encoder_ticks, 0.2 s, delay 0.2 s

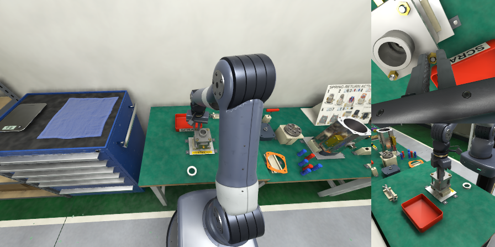R joints -8 36 92 0 51 -160, 492 64 143, 0 0 -100, 20 98 0, 13. Torso joints 532. Base. Head -3 50. Camera 19 150 753, 64 -3 -77, -5 -100 0
1952,2459,3097,2047,2633,227,13,532,0,0,2048,2014,2616

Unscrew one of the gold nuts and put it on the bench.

1953,2459,3097,2047,2634,181,10,532,0,0,2048,2015,2615
